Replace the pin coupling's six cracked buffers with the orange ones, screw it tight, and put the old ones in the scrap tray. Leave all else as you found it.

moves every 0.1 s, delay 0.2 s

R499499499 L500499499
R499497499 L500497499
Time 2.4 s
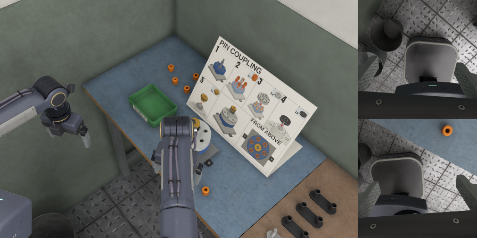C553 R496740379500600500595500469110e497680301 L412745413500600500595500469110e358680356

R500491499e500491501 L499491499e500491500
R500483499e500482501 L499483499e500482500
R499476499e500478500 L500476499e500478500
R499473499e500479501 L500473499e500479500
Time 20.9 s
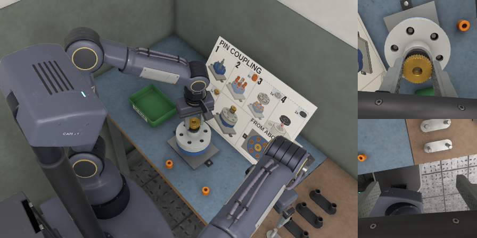C553 R550718347500600500557500418110e501657286 L510749431501600500409500459039e439657421

L499500500500445500500
L498500500500444500500
L498500500500444500500
L498500500500445500500
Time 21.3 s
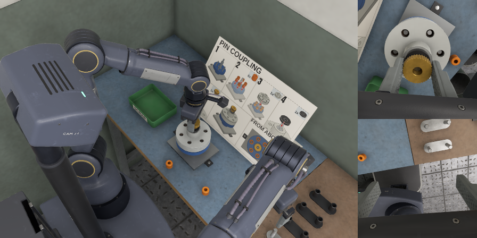C553 R550718347500600500557500418110e501657286 L510749431500600500478500402039e440656418

L498500500500445500500
L499500500499444500500e505498489
L499500500499444500500
L499500500500445500500
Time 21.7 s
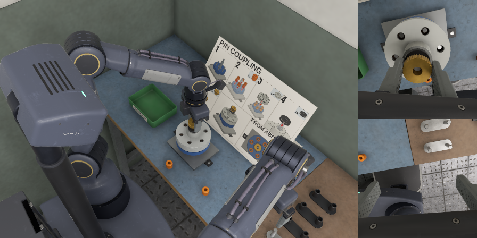C553 R550718347500600500557500418110e501657286 L510749431500600501548500412039e441656416

L499500500500445500500
L499500499500445500500
L499500499500444500500
L499500499500445500500
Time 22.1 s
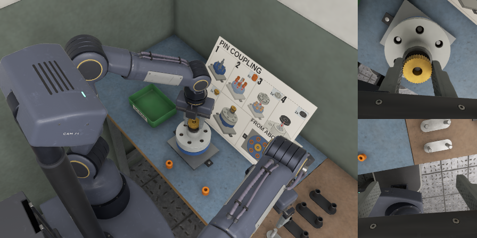C553 R550718347500600500557500418110e501658286 L510749431500600500597500476039e443655411

L499500500500445500500
L499500500500444500500
L499500500500445500500
L499500500500446500500
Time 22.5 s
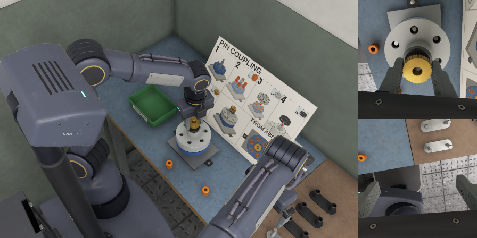C553 R550718347500600500557500418110e501658286 L510748431500600500583500555039e444655407

L499500500500445500500e510500480
L499500500500446500500
L499500500500450500500e515503472
L499500500500459500500e521507464
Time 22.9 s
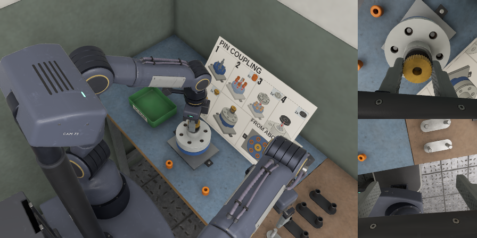C553 R550718347500600500557500418110e501657286 L510748431500600500506500600039e448654397

L499500500500474500500
hold
hold
hold
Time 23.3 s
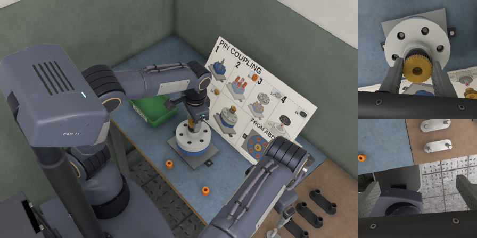C553 R550718347500600500557500418110e501658286 L510748431500600500459500591039e453656388

L499500500500500500510
hold
hold
hold
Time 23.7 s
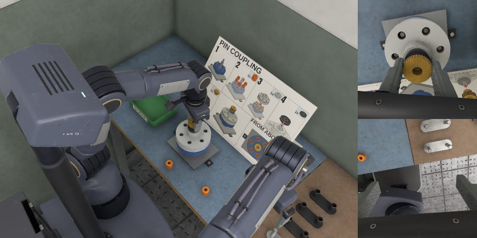C553 R550718347500600500557500418110e501658286 L510748431500600500458500591045e454656388

L499499500500503500500e502501496
L499499500500517500500e503501496
L499499499500534500500
L499500500500546500500
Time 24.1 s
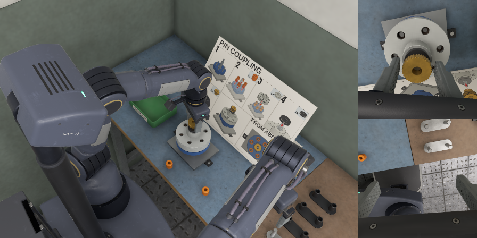C553 R550718347500600500557500418110e501658286 L510748431500600500462500592049e454656387

L498500500500552500500
L499499500500555500500
L499499500500555500500
L499499500500556499500
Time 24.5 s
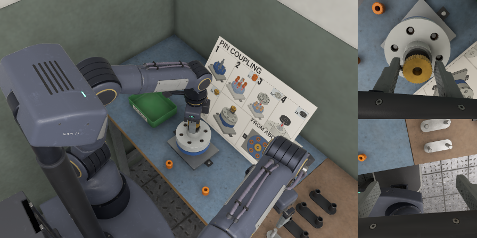C553 R550718347500600500557500418110e501658286 L510749431500600500530500595049e451655393

L499500500500555499500
L499499500500554500500
L499499500500555500500
L499499500500555500500
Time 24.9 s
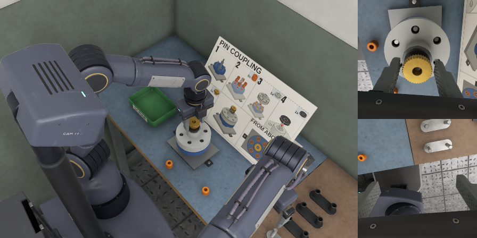C553 R550718347500600500557500418110e501658286 L510749431500600500591500542049e446654402

L499500499500555500500
L499500499500554500500
L499500500500556500500
L499499500500555500500
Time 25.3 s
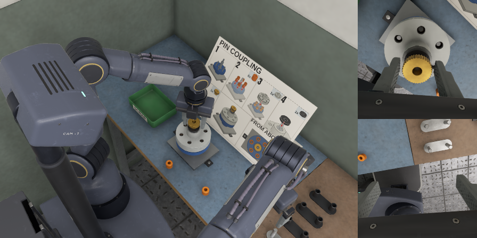C553 R550718347500600500557500418110e501658286 L510749431500600500589500453049e443655410

L499499500500554500500
L499499499500556500500
L499500499500555500500
L499500500500555500500
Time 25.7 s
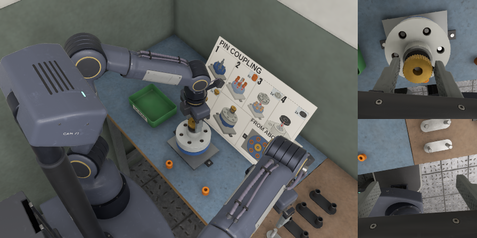C553 R550718347500600500557500418110e501658286 L510748431500600500525500403049e441656415

L499499500500555500500
L499499500500555500500
L499500499500555500500e499501504
L499500499500556500500
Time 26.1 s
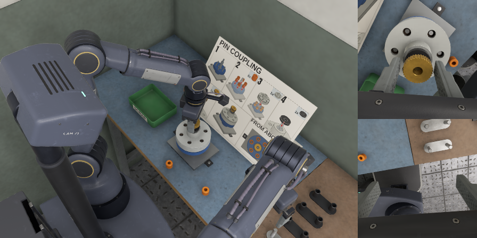C553 R550718347500600500557500418110e501658286 L510748431500600500456500410049e440656418

L499499499500556500500
L499499500500555500500
L499499500500556499500
L499500500500556499500
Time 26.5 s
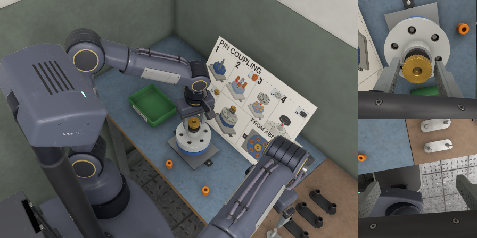C553 R550718347500600500557500418110e501658286 L510748431500600500402500481049e440657421

L499500500500555500500
L499499500500555500500
L499499499500555500500
L499499499500550500500
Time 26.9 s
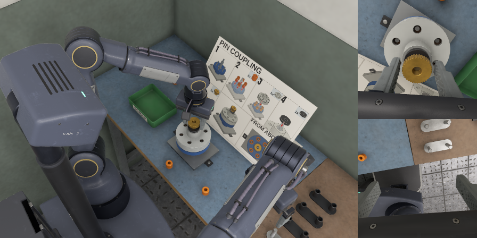C553 R550718347500600500557500418110e501658286 L510749431500600500414500551049e439658423

L499500500500542500500
L499500500500525500500e500500499
L499499500500508500500
L499499499
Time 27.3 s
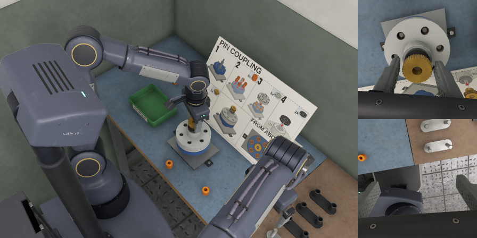C553 R550718347500600500557500418110e501658286 L510749431500600500465500594049e438659426

L499499500500500499476
hold
L499500500500499500500
L499500499
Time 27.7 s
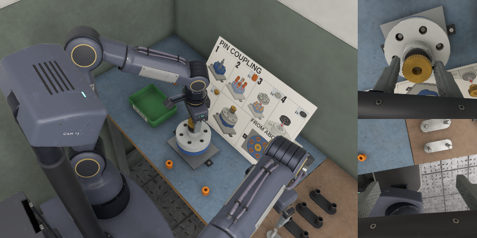C553 R550718347500600500557500418110e501658286 L510748431500600500468500595049e438659425

hold
hold
L499499500500497500500
L499499500500483500500
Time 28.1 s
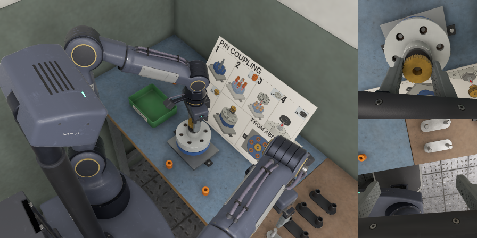C553 R550718347500600500557500418110e501658286 L510749431500600500467500595038e438659425

L499499500500467500500
L499499500500454500500
L499499500500448500500
L499499500500445500500
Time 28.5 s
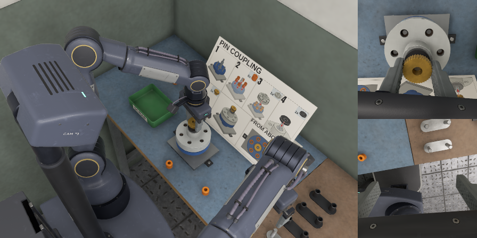C553 R550718347500600500557500418110e501658286 L510748431500600500431500572038e438658424

L499499500500444500500
L499499500500444500500
L499499500500445500500
L499499500500444500500
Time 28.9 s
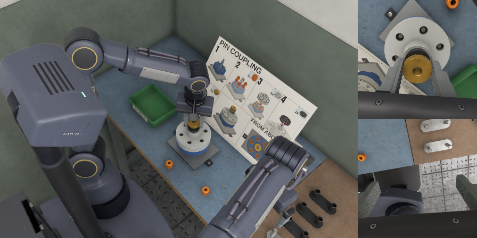C553 R550718347500600500557500418110e501658286 L510748431500600500400500499038e439657421

L499499500500444500500
L499499500500444500500e504497491
L499499500500445500500
L499499500500444500500
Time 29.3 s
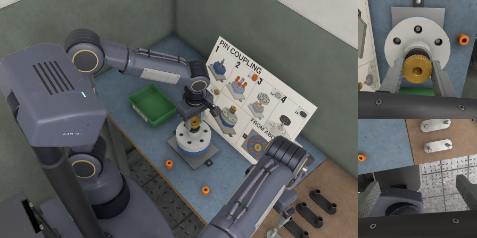C553 R550718347500600500557500418110e501658286 L510748431500600500426500433038e439657420

L499499500500445500500
L499499500500444500500
L499499500500445500500
L499499500500444500500
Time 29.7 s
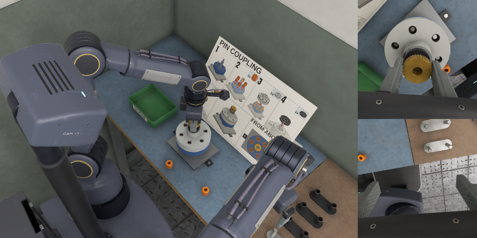C553 R550718347500600500557500418110e501657286 L510748431500600500509500400038e441656415

L499499500500445500500e504498489
L499499500500445500500
L499499500500445500500
L499499500500445500500
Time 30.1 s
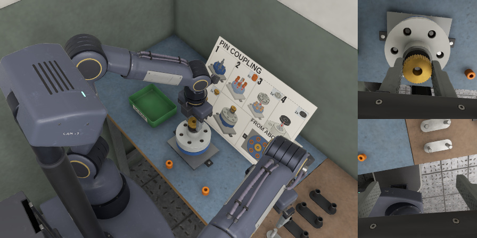C553 R550718347500600500557500418110e501657286 L510748431500600500573500431038e442655412

L499499500500444500500
L499499500500443500500
L499499500500444500500e507499484
L499499500500446500500
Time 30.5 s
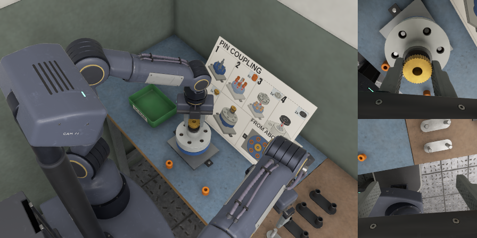C553 R550718347500600500557500418110e501657286 L510748431500600500600500507038e444655408

L499499500500445500500
L499499500500444500500
L499499500500444500500
L499499500500444500500
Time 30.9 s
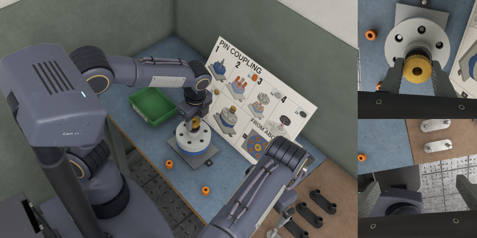C553 R550718347500600500557500418110e501657286 L510748431500600500563500577038e446654401

L499499500500446500500
L499499500500451500500e516506472
L499499500500459500500e523510464
L499499500500476500500
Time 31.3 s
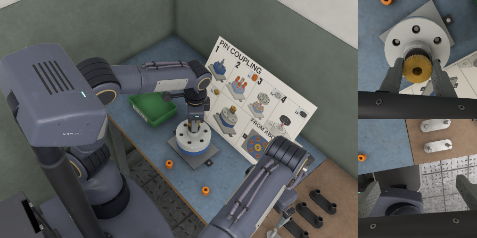C553 R550718347500600500557500418110e501658286 L510748431500600500478500598038e453656389

hold
L499499500500499500500
hold
L499499500500500500510
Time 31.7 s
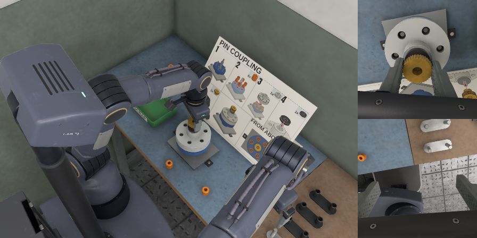C553 R550718347500600500557500418110e501657286 L510748431500600500458500591038e457658383

hold
hold
hold
L498500500500503500500
L498500500500517500500
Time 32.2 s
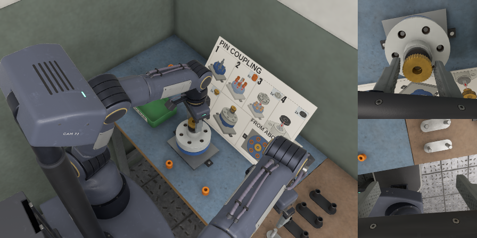C553 R550718347500600500557500418110e501657286 L510748431500600500458500591048e457658383

L498500500500534500500
L499499500500546500500
L499499500500552500500
L499499499500555500500
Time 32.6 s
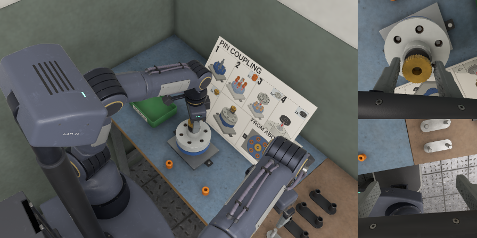C553 R550718347500600500557500418110e501658286 L510748431500600500491500600048e454657387

L499500499500556500500
L499500500500555500500
L499499500500554500500
L499499500500554500500
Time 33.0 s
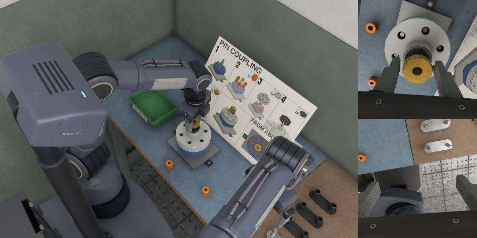C553 R550718347500600500557500418110e501658286 L510748431500600500574500568048e448654399

L499499500500555500500
L499499500500555500500
L499500499499555500500
L499500499499556500500e496501510
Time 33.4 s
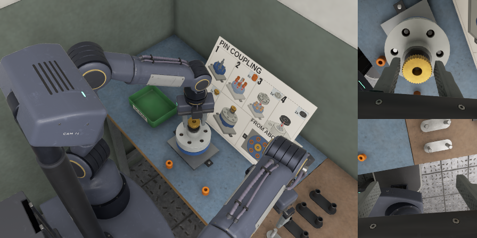C553 R550718347500600500557500418110e501658286 L510748431500600501600500504048e445654405

L499499500500556500500
L499499500500556500500
L499499500500554500500
L499500500500554500500
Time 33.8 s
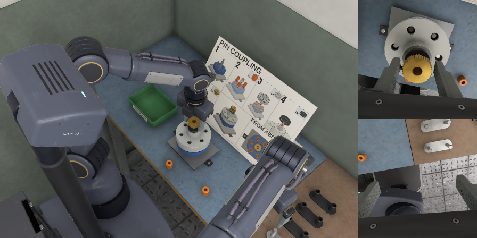C553 R550718347500600500557500418110e501658286 L510748431500600500562500421048e442655411

L498500499500555500500
L499500499500555500500
L499499500500555500500
L499499500500555500500
